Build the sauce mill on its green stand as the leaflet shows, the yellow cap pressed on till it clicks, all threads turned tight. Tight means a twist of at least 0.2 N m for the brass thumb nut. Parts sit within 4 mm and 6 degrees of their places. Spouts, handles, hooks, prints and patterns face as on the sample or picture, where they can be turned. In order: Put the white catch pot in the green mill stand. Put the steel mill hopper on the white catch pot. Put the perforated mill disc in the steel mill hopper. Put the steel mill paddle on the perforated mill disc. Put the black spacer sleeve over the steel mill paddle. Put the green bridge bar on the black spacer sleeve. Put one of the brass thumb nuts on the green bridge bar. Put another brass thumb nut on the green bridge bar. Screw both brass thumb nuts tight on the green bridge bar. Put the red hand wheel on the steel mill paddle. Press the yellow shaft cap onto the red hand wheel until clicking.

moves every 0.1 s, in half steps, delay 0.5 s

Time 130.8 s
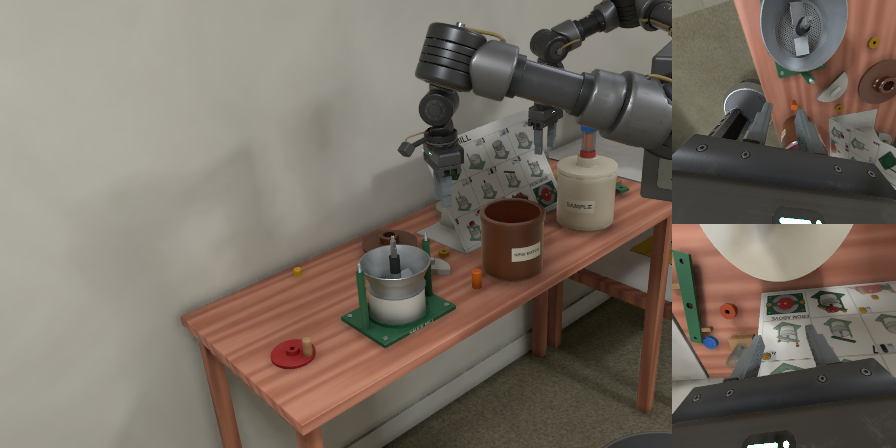C525 R632681723500600500428500430058e687586724 L542657598500600500480500598033e541566541

R589554555501524498500
R582566550500522500500
R576574545500520500500
R564574538500520500500
R549568532502516501500
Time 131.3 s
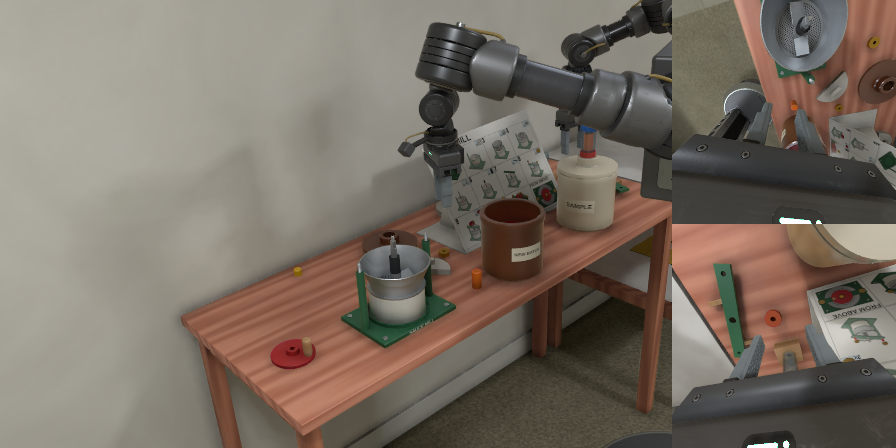C525 R654689737500600500417500444058e709592726 L542657598500600500480500598033e541566541

R528552519502510501500
R512534507
R502516501
hold
hold
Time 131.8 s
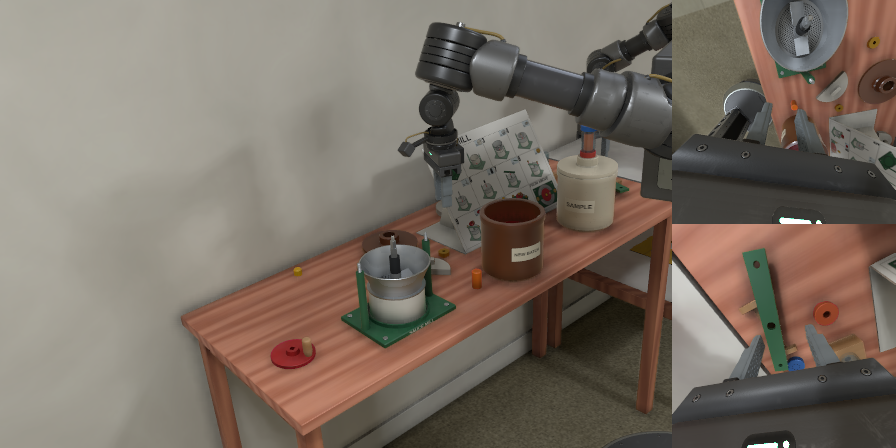C525 R677707751500600499407500463058e719601725 L542657598500600500480500598033e541566541

hold
hold
hold
hold
R498504499
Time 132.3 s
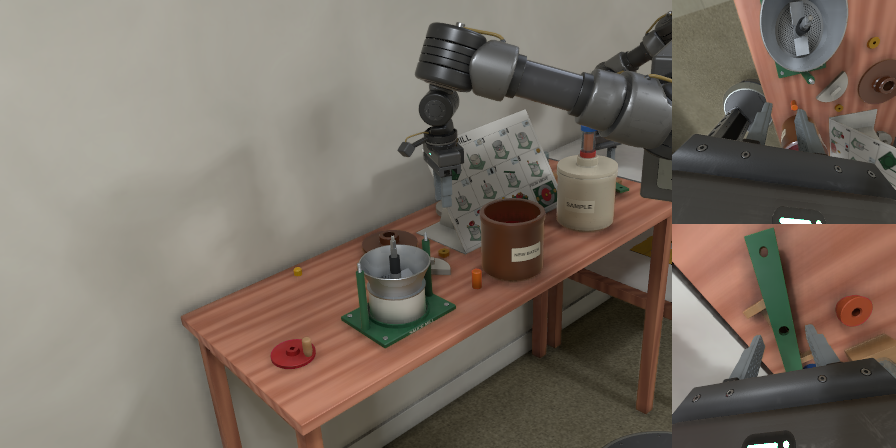C525 R681715753500600500406500467058e719606725 L542657598500600500480500598033e541566541

R500512500
R501522498501500498500
R501526498
R500522500
R500514500
R500508500
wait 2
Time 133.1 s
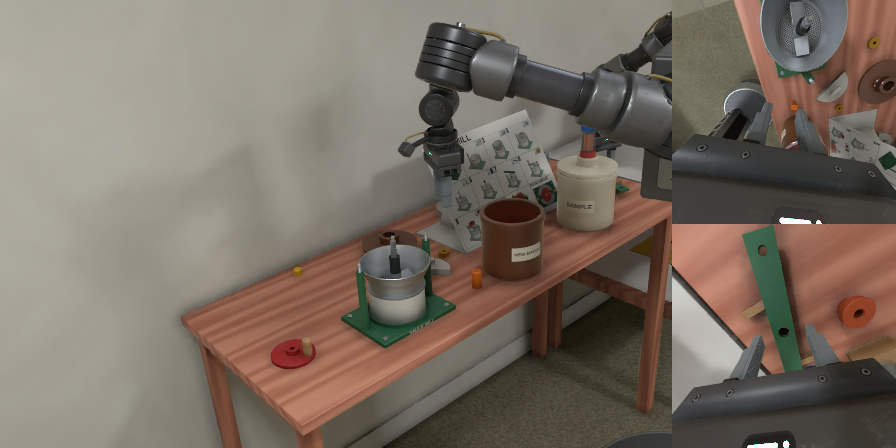C525 R681717753500600500406500467058e718607725 L542657598500600500480500598033e541566541

R500500500500502500460
R500500500500502500460
R501500498500500500460
R501498498500498500460
R500498500500500500465
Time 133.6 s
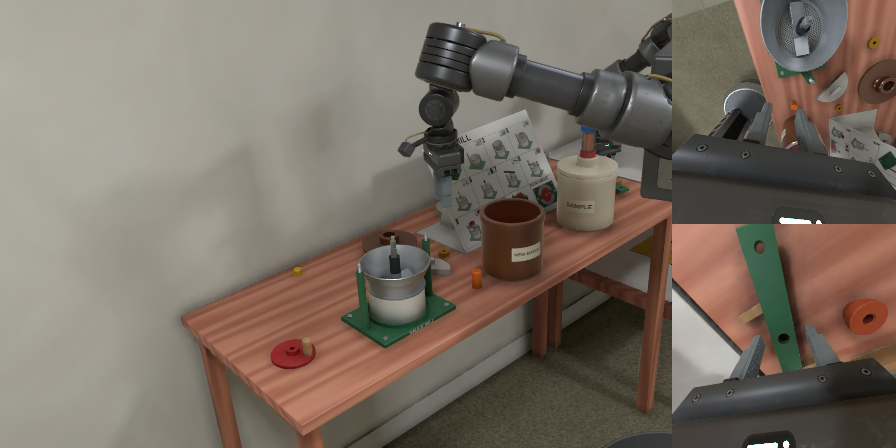C525 R681721753500600501406500467058e716609725 L542657598500600500480500598033e541566541

hold
hold
hold
hold
hold
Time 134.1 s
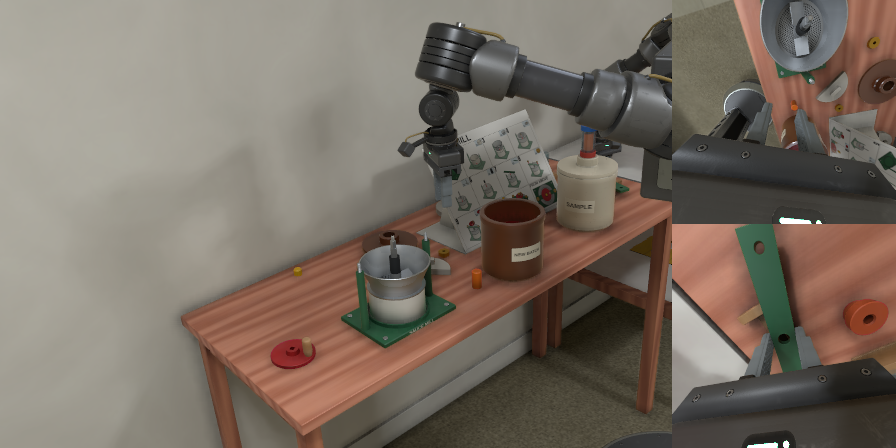C525 R681721753500600500406500467032e716609725 L542657598500600500480500598033e541566541

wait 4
R501496498
hold
hold
hold
R498488499
R495472496
R487448490500506500500
R480426480500510500500
R471406473500516500500
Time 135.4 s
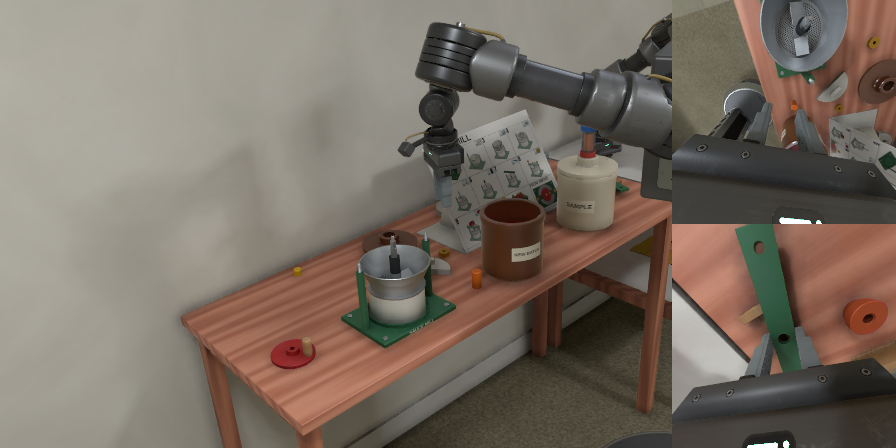C525 R681721753500600500406500467031e716609725 L542657598500600500480500598033e541566541

R464396468500518500500
R460392467500518500500
R458394466498518499500e497454500
R459392464498520499500
R457392465498520499500e487450500
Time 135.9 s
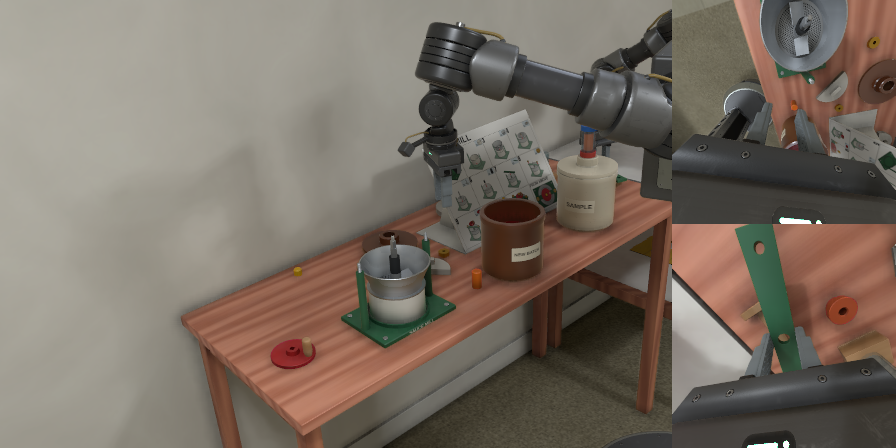C525 R678709751500600501404500472031e720604725 L542657598500600500480500598033e541566541

R455394463500522500500e478444499
R446400462498524499500e461434498
R430416460498528499500e440428497
R414436457498534499500e421434495
R399462458500538500500e408456495
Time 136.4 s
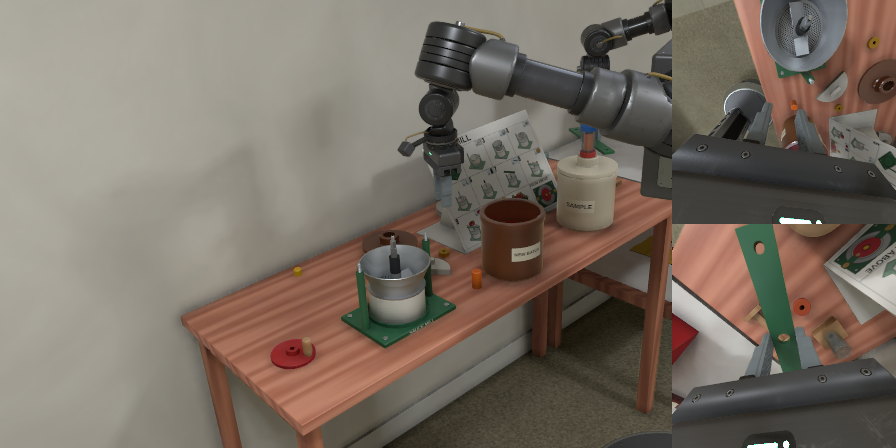C525 R669685743500600501401500487031e722593725 L542657598500600500480500598033e541565541

R390484459500540500500e398478495
R387502460499540502500e390494492
R389508461499540502500e394498487
R395508456500540503500e401502482
R403506446502540501500e401496475
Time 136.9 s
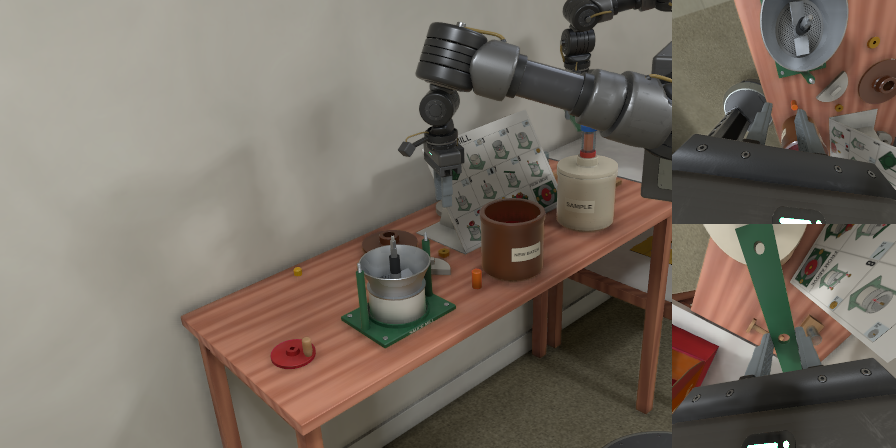C525 R654663734501600500401501510031e711578724 L542657598500600500480500598033e541566541

R412508433500540500500e407490470
R421506422500542500500e416494469
R432508411500542500500e426504472
R440508404499540502500e432510471
R443508399499540502500e434506468
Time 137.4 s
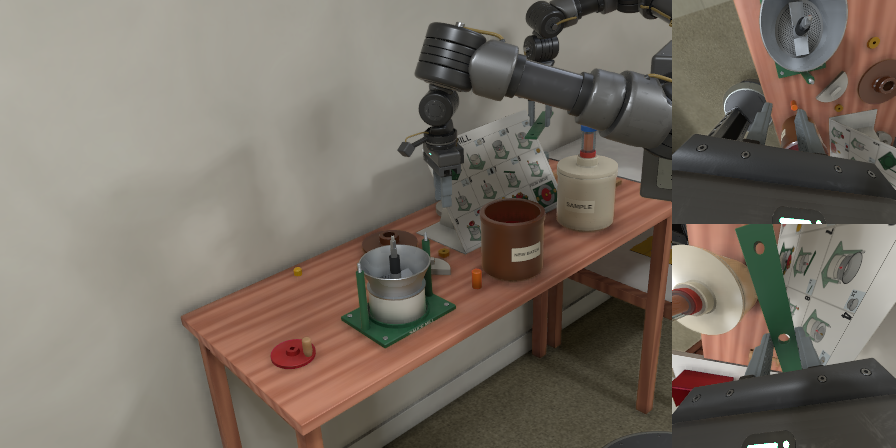C525 R624663722500600500412500547031e684575721 L542658598500600500480500598033e541566541

R447508397500540500500e429498458
R453506404500536500500e433494456
R459504419500532500500e445496460
R471504443499522502500
R484502465500514500500
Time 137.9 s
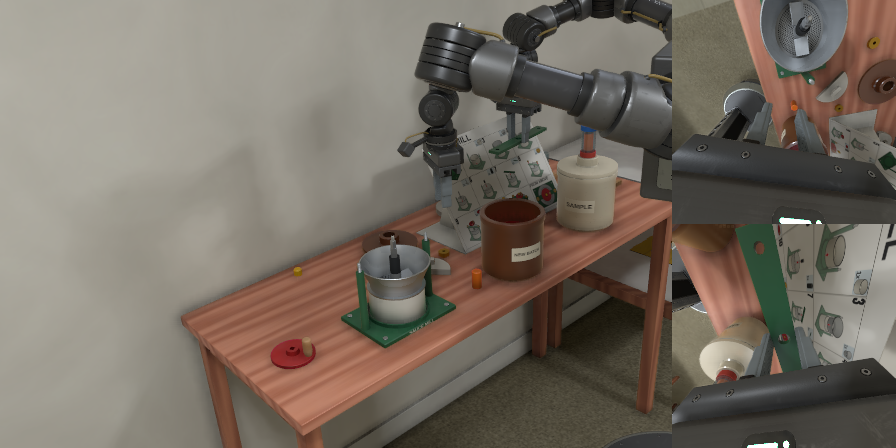C525 R607665704500600500432500573031e663575714 L542657598500600500480500598033e541566541

R494500485
hold
R500498500499500502500
hold
hold
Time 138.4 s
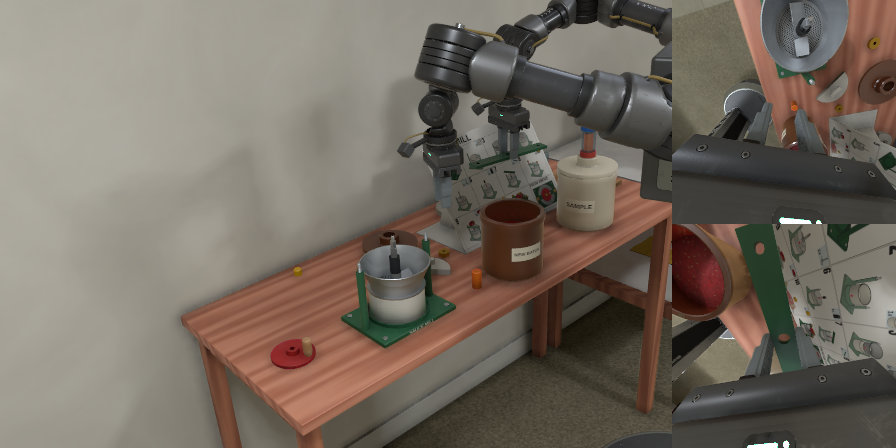C525 R595667682500600500455500590031e648575704 L542658598500600500480500598033e541566541

B502500503
B507500512
B514500526
R496500499 L496502499 B521501541
R492502497501500498500 L492504497 B527501553
